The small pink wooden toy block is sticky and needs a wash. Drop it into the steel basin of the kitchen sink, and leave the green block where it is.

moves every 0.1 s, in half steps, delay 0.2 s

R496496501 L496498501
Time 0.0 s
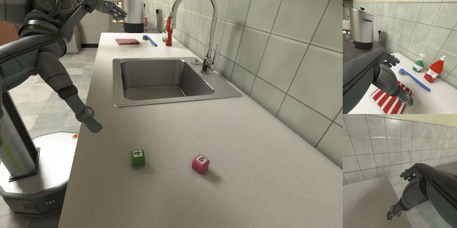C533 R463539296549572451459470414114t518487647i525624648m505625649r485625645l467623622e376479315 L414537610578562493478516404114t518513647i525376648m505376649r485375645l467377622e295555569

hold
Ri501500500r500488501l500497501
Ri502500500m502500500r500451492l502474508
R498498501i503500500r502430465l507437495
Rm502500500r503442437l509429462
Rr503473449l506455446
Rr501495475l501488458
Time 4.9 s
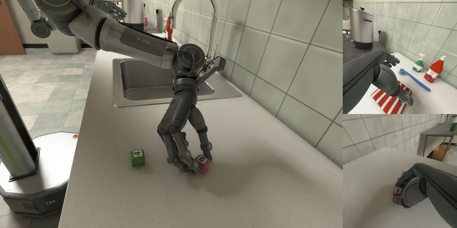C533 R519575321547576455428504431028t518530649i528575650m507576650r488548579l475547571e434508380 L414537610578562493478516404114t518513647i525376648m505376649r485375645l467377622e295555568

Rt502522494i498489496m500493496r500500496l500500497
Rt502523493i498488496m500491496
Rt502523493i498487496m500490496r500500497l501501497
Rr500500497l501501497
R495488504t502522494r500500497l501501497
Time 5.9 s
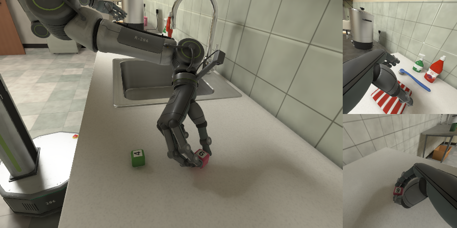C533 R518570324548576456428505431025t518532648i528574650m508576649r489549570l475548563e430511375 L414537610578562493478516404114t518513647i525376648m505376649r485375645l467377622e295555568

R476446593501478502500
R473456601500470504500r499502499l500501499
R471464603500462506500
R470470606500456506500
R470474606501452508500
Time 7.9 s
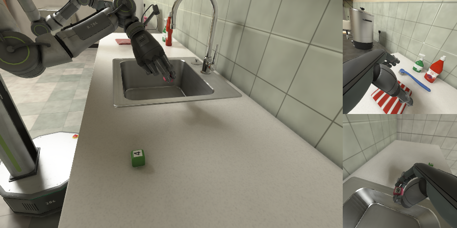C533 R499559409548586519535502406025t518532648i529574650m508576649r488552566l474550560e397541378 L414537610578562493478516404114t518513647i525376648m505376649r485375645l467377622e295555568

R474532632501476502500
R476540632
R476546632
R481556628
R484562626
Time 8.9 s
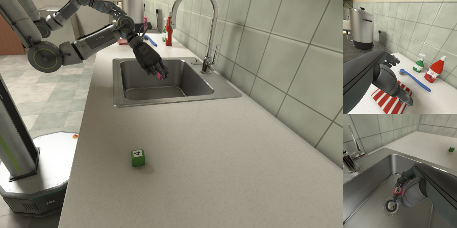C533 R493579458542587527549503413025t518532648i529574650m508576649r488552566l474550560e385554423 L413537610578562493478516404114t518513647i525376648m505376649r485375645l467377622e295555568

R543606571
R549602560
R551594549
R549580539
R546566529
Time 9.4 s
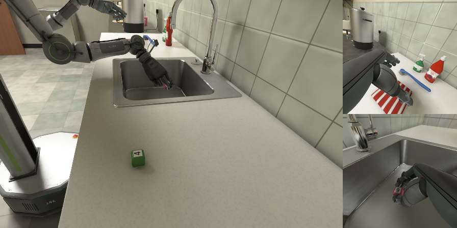C533 R501601474542587527550503413025t519532649i529574650m508575649r488552566l474550560e389550437 L413537611578562493478516404114t518513647i525376648m505376649r485375645l467377622e295555568

R538552522
R531540514
R520524507
hold
hold
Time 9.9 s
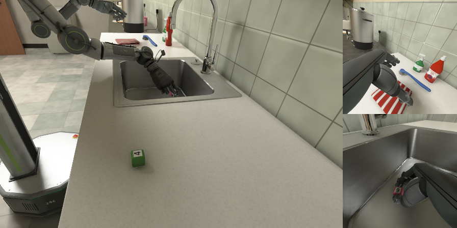C533 R510614481542586527550503413025t519532649i529574650m508575649r488552566l474550560e404541446 L413537611578562493478516404114t518513647i525376648m505376649r485375645l467377622e295555568

hold
Rt502523493
hold
hold
hold
R499496496
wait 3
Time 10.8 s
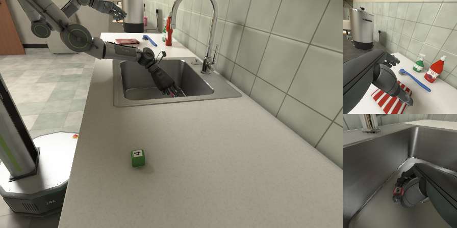C533 R510614481542587527549503413025t519532648i529574650m508575649r488552566l474550560e405540447 L413537611578562493478516404114t518513647i525376648m505376649r485375645l467377622e295555568

Rt501519495i498489497m499492497
R497500499t500508498i499495499m500497499
Rt500499500i500500499m501500500
R497500499i500501500m500501500
hold
R499492498t501500500i500501500m500501500
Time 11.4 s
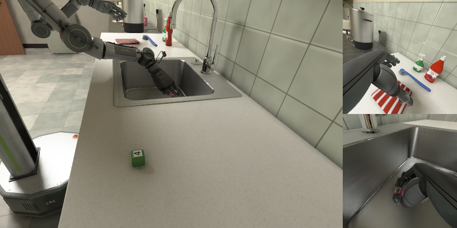C533 R510615481542587527549503413027t518531649i528575650m508576650r488552566l474550560e405540447 L413537611578562493478516404114t518513647i525376648m505376649r485375645l467377622e295555568

R497476497t500498500i500502500m500502500
R496458495t500495499i500507499m500506499r500499502l500499502
R490432491t499493499i500510499m500509499r500497504l500499504
R483412485t499492500i500511500m500510500r500497508l501498507
R474396478501498497500t500491500i500510500m500510500r500500505l501499504
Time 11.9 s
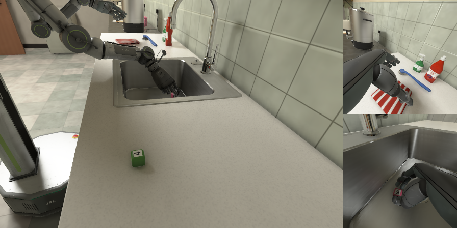C533 R510611481542586527549503413036t519527648i528581649m508581649r488551568l474549561e402542445 L413537611578562493478516404114t518513647i525376648m505376649r485375645l467377622e295555568

R464388469502498495500t500491500i500510500m500510500r500500503
R456386463503496492500t500490500i500510500m500511500r500500502l500500502
R449388457505496490500t500494500m500507500r500500502
R443392451504496488500r500500502
R439396448504496488500r500500502l500500502
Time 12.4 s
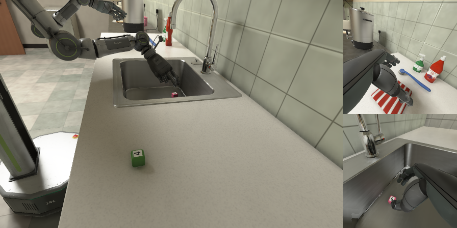C533 R505592476544585528550503414064t518514648i529596649m508596649r488549574l474548567e394548439 L413537611578562493478516404114t518513647i525376648m505376649r485375645l467377622e295555568

R436400445504496488500r500500502
R436406445503496490500r500499502
R442418450503496490500l501499501
R451434457t500501500r500499501
R468458472502498495500
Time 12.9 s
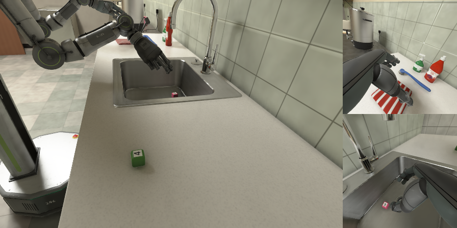C533 R494571467549581532553501415070t518511648i529599649m508599649r488549578l474548570e381554431 L413537611578562493478516404114t518513647i525376648m505376649r485375645l467377622e295555568

Rl500500501
R493492494
hold
hold
hold
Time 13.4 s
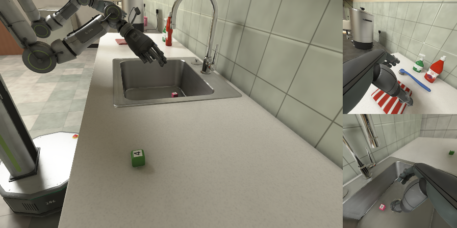C533 R487562461551579534554500416070t518512648i529599649m508599649r488548579l474547571e376556427 L413537610578562493478516404114t518513647i525376648m505376649r485375645l467377622e295555568

hold
hold
hold
hold
hold
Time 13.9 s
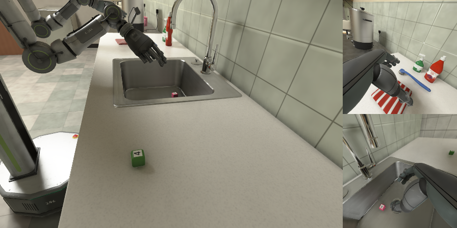C533 R487562461552579534554500416070t518512648i529599649m508599649r488548579l474547571e376556427 L413537610578562493478516404114t518513647i525376648m505376649r485375645l467377622e295555568

hold
hold
hold
hold
hold
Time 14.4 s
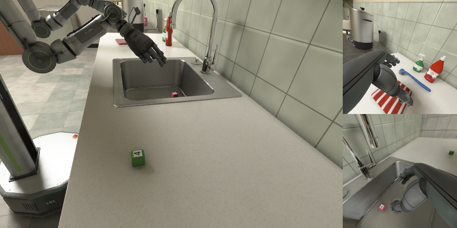C533 R487562461552579534554500416070t518512648i529599649m508599649r488548579l474547571e376556427 L413537610578562493478516404114t518513647i525376648m505376649r485375645l467377622e295555568

done
